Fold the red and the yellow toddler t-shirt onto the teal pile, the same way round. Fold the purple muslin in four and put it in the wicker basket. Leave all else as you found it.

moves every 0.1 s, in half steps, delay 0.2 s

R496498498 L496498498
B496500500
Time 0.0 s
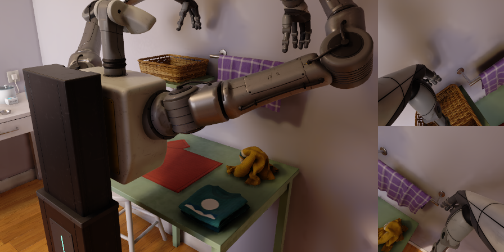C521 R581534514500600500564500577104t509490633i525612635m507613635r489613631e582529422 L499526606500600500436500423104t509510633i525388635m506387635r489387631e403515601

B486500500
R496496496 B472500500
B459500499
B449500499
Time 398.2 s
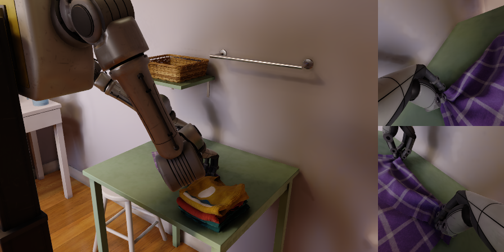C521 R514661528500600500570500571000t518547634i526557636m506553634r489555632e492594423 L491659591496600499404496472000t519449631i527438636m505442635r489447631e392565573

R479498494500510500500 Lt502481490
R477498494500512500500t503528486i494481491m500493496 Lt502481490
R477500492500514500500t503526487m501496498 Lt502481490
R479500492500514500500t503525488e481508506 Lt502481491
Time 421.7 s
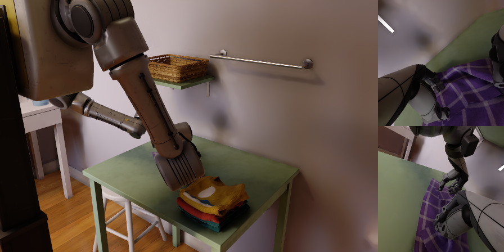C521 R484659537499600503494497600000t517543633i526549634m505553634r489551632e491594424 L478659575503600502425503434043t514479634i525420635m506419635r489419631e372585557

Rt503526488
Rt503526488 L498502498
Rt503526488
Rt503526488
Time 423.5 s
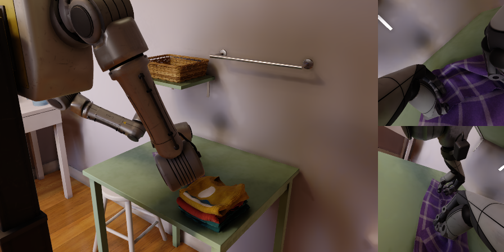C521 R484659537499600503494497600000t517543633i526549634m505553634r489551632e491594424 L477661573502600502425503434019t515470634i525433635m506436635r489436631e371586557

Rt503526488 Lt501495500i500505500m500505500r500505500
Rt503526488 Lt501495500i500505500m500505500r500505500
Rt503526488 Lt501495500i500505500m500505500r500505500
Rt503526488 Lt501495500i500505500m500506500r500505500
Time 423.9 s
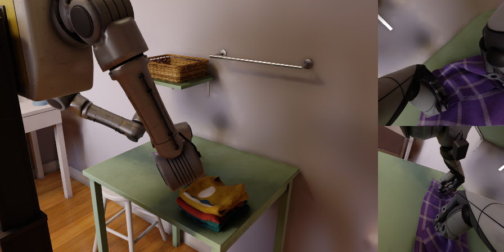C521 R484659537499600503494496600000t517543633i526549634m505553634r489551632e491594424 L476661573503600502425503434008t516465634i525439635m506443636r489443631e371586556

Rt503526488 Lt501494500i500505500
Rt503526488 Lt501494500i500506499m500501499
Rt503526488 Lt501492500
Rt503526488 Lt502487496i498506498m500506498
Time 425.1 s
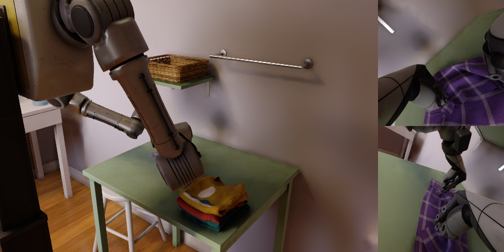C521 R484659537499600503494496600000t517543633i526549634m505553634r489551632e491594424 L476658574503600502422503437000t518454634i525448635m505451634r489448632e369585558

Rt503526488 L498494502t501484494i497509496m502497500r500496500
Rt503526488 Lt502478490i496513493m501500499
Rt503526488 Lt503483492i497512495m501501499
Rt503526488 L498496498t502489495i498509496m500500499
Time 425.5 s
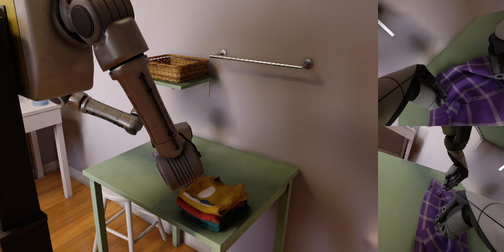C521 R484659537499600503494497600000t517543633i526549634m505553634r489551632e491594424 L475656576503600502420503440000t518452633i525445636m506450633r489445631e368583562

R498502500500494500500t503526488 L496488500t500499498i499501499m500493502r500494501
R500504500500488500500t503526488 L490476501500496500500t497518501i501485501m500478504r500485501
R502506498500486500500t503526488 L482466504500490500500t496527501i501475501m500475502r500481500e485492512
R500506496500486500500t503526488 L472462503500486500500t496526501m500483500r500480500e477492511
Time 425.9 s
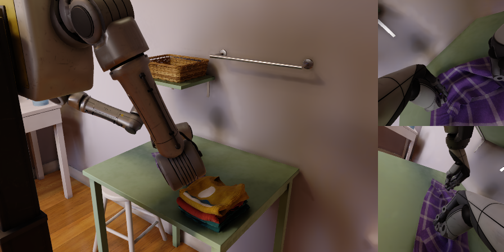C521 R484659537499600503491496600000t517543633i526549634m505553634r489551632e492594424 L475654576503600502420503440000t518452632i526443636m506446634r489441632e367583562

R498504498500488500500t503526488 L460464504500482500500i498487499m500488499r500488499
R500502498500492500500t503526488 L448470506500478500500i498496499
R500502498500494500500t503526488 L442476506500480500500m500496500
R500502500500494500500t503526488 L442478506500482500500t500500501
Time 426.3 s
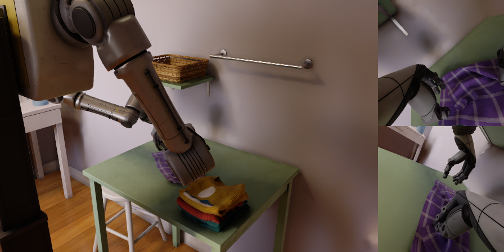C521 R485661537499600503482497598000t517543633i526549634m505553634r489551632e497591426 L468647577503600502427504431043t514480633i526419636m506421635r489420632e362582564

R500502500500494500500t503526488 L442480506500484500500i500501500
R498500498500494500500t503526488 L442482506500486502500t500498501i499501500e458494501
R498500498t503526488 L449484508500488502500t500499500e462492504
R500500498500498500500t503526488 L456486505500490500500e468494502
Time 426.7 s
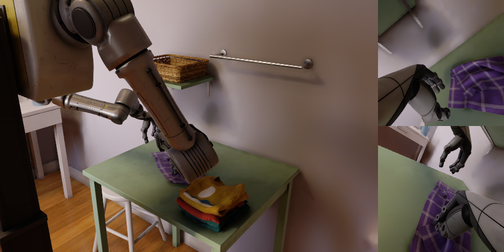C521 R485661537499600503477497597000t517543633i526549634m505553634r489551632e500590427 L456643579503600502437504422045t514480634i525419636m506419635r489419631e351582562

R500500498500498500500t503526488 L468488504500492500500
Rt503526488 L478492500
R500500498t503526488 L488496499500498502500
Rt503526488
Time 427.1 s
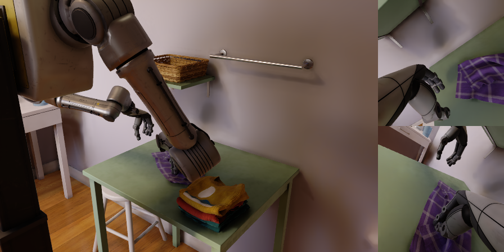C521 R484661537499600503475497597000t517543633i526549634m505553634r489551632e501590427 L447640580503600502443504418044t514479634i524419636m506419635r489419631e343581562

Rt503526488 L500498498
Rt503526488
Rt502524489r500501500
R500500496t501514495i497496498m501501499r500508501
R501500494t498495499i499514502m501511500r500521502
R501500494t496480501i500528502m501523502r500529501
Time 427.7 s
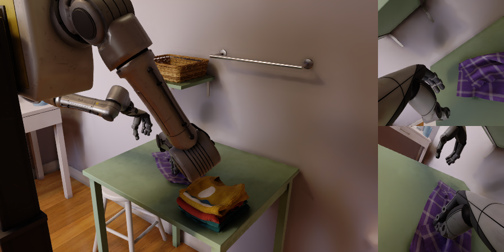C521 R485661537499600503475497597000t517543633i526549634m505553634r489552632e501589427 L446640580502600503443503418044t514479634i524419636m506419635r489419631e342581562

R501498494t496475502i500526501m500520501r500520499
R499498494t496477501i499515499m500518500r500511498
R499500492t497484500i499509499m500516500r500505498
R501500492t498490499i500504499m500508500r500502499
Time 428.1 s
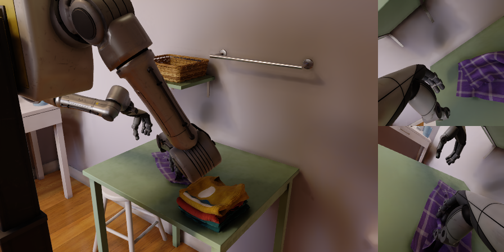C521 R485661536499600503475497597034t514525634i525576636m506574635r489579632e501589426 L446640580502600503443503418044t514479634i524419636m506419635r489419631e342581562

R501500492i500502500m500500501
R501500494t500501500m500501500
R501500494t501513500i500496500m500499500r500496501
R501500492t502523498i500491499m500497499
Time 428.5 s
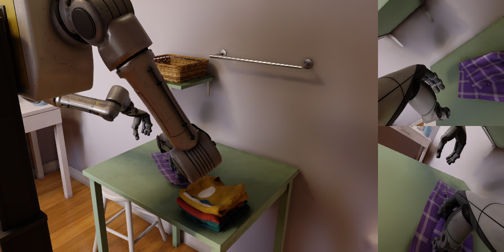C521 R485661534499600503475497597052t513514633i525581635m506583635r489582631e501589425 L446640580502600503443503418044t514479634i524419636m506419635r489419631e342581562

R501500492t503529494i499487497m500493498
R501500494t501520496i499490498m500494499r500497500
R501498494t499505499i500496500m500496500r500495500
R499498494t498495502i500501501r500494500
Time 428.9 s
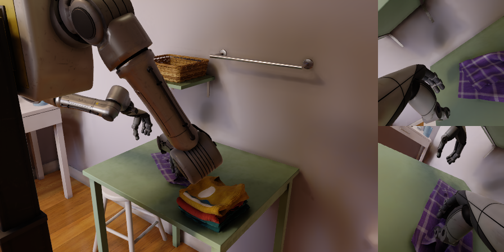C521 R486662533499600503475497597019t517539630i524569633m506579634r489578632e502589424 L446640580502600503443503418044t514479634i524419636m506419635r489419631e342581562

R499496494t498493503m500498501r500494500
R500494496t498494502i500502501
R500492498t499495502
R500484498i501501501r500498500
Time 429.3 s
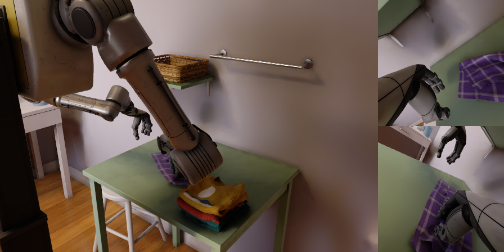C521 R486661532499600503475497597020t516537632i524569634m506576635r489571632e502589423 L446640580502600503443503418044t514479634i524419636m506419635r489419631e342581562

R500474500
R497464506t499494501i501504501m500499501r500505500
R495460513500498500500t499491500i500507500m500502500r500509500
R492460521500494500500t498489500i500510500m500506500r500510500
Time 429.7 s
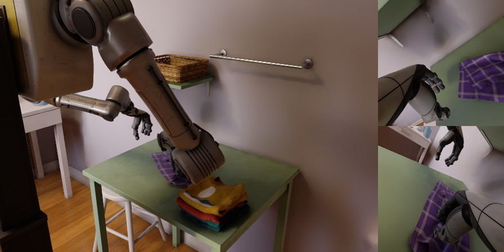C521 R486658532499600503475497597024t516533634i525570635m506575635r489569632e503588422 L446640580502600503443503418044t514479634i524419636m506419635r489419631e342581562

R491466525500490500500i500507500r500507500
R494478517500492500500
hold
R498496498
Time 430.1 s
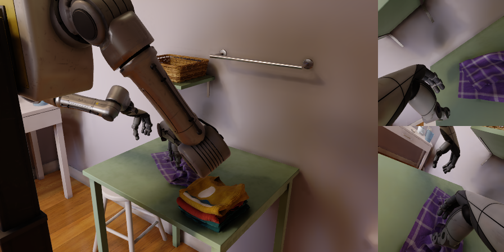C521 R484650537499600503471497596043t514521634i525580635m506581635r489580632e506586426 L446640580502600503443503418044t514479634i524419636m506419635r489419631e342581562

hold
R498498500
R497498508500496500500
R494496521500492500500
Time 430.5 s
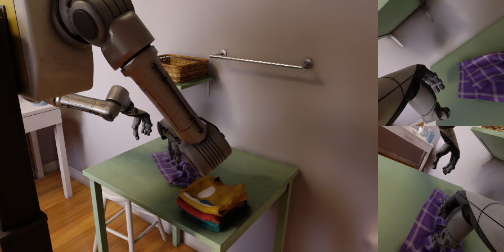C521 R484649537499600503470497595044t514521634i525581635m506581635r489581632e507585427 L446640580502600503443503418044t514479634i524419636m506419635r489419631e342581562

R490494535500488500500
R483494546500484500500
R483494550502482500500
R483494550502480500500
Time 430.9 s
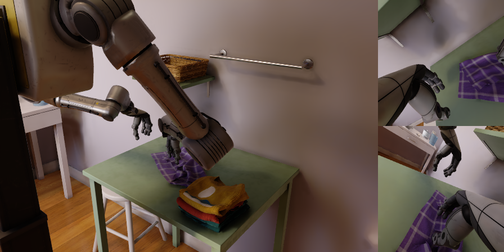C521 R483649543499600503464497593044t514521634i525581635m506581635r489581632e509584433 L446640580502600503443503418044t514479634i524419636m506419635r489419631e342581562

R485496550500478500500
R485498550500478502500
R487502548500480500500
R489510547500482500500
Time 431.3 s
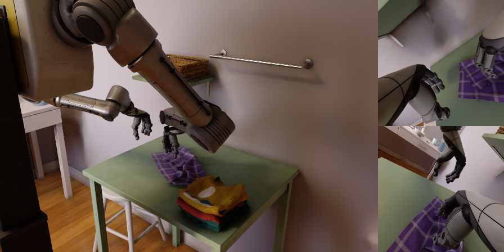C521 R479649554498600503450497586044t514521634i525581635m506581635r489581632e512579447 L446640580502600503443503418044t514479634i524419636m506419635r489419631e342581562

R491520543500484500500
R492528537500484500500
R494532523502488500500
R499532508502494500500
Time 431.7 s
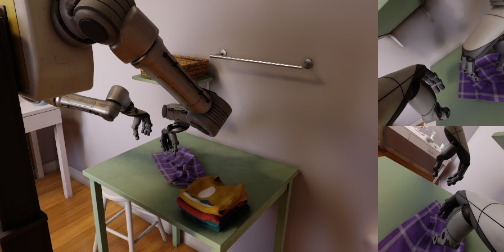C521 R477652564498600502439497579044t514521634i525581635m506581635r489581632e511574462 L446640580502600503443503418044t514479634i524419636m506419635r489419631e342581562

R500528498
R500518498
R500508498500500500500
hold
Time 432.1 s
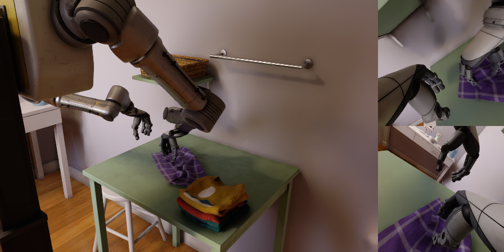C521 R477659567498600503435496576044t514521634i525581635m506581635r489581632e508574468 L446640580502600503443503418044t514479634i524419636m506419635r489419631e342581562

hold
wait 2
R500498496
R501498494
hold
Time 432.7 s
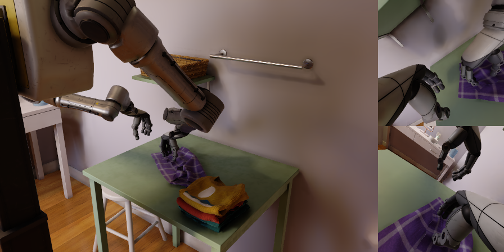C521 R477660567498600503435497576044t514521634i525581635m506581635r489581632e507574469 L446640580502600502443503418044t514479634i524419636m506419635r489419631e342581562

hold
hold
R498502496
R498506496
R498508496
